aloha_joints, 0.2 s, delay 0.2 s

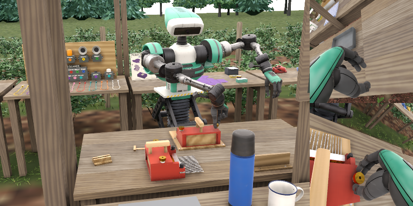R joints 86 0 -84 16 114 -103 -120, 554 -68 938, 0 0 -100, -75 66 0, 29, tips 15 24 124, 24 68 126, 6 69 125, -10 40 66, -21 39 60. L joints 32 103 -34 126 69 -49 45, 432 378 1008, 0 1 -100, -100 -8 0, 32, tips 15 -23 124, 24 -70 126, 6 -70 125, -10 -40 66, -21 -39 59. Torso joints 293. Base. Camera 1879 -911 1505, -90 35 -28, 37 93 -3
[0.551, 1.803, -0.602, 2.201, 1.205, -0.857, 0.794, 0.33, 0.015, -0.023, 0.124, 0.024, -0.070, 0.126, 0.006, -0.070, 0.125, -0.010, -0.040, 0.066, -0.021, -0.039, 0.059, 1.500, -0.001, -1.466, 0.285, 1.984, -1.799, -2.096, 0.30, 0.015, 0.024, 0.124, 0.024, 0.068, 0.126, 0.006, 0.069, 0.125, -0.010, 0.040, 0.066, -0.021, 0.039, 0.060, 0.293, 0.000, 0.000, 0.000]

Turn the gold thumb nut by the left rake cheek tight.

[0.551, 1.798, -0.599, 2.200, 1.203, -0.862, 0.794, 0.33, 0.015, -0.023, 0.124, 0.024, -0.071, 0.125, 0.006, -0.071, 0.125, -0.010, -0.040, 0.065, -0.021, -0.039, 0.059, 1.487, 0.085, -1.444, 0.426, 1.994, -1.736, -1.959, 0.07, 0.015, 0.031, 0.124, 0.024, 0.065, 0.126, 0.006, 0.065, 0.126, -0.010, 0.040, 0.066, -0.021, 0.039, 0.059, 0.293, 0.000, 0.000, 0.000]
